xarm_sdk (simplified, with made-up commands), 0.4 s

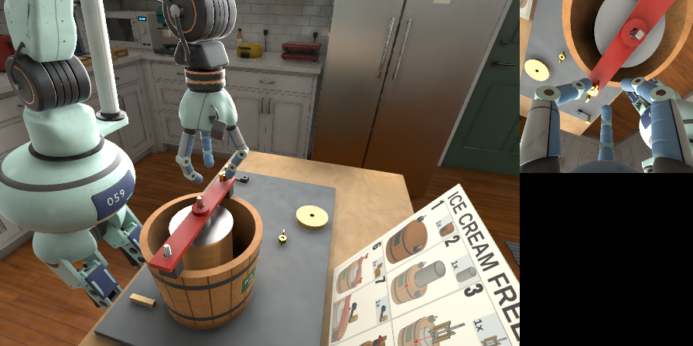R 415 -90 237, -1 0 -100, -100 -9 1, 48, tips 0 -32 146, 28 16 147, -27 16 146. Base. Camera 616 -480 499, -23 82 -53, 96 28 2
arm.set_servo_cartesian([415.4, -90.3, 237.0, 179.5, 0.2, -85.0])
arm.set_gripper_position(286)
arm.move_thumb(0.0, -32.0, 146.4)
arm.move_index(27.7, 16.2, 146.6)
arm.move_middle(-27.2, 16.0, 146.1)
base.move(0.0, 0.0, 0.0)

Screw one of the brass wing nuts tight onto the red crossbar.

arm.set_servo_cartesian([392.5, -96.6, 237.0, 179.6, 0.2, -85.1])
arm.set_gripper_position(287)
arm.move_thumb(0.0, -31.7, 146.6)
arm.move_index(27.9, 16.4, 146.5)
arm.move_middle(-28.2, 16.2, 146.1)
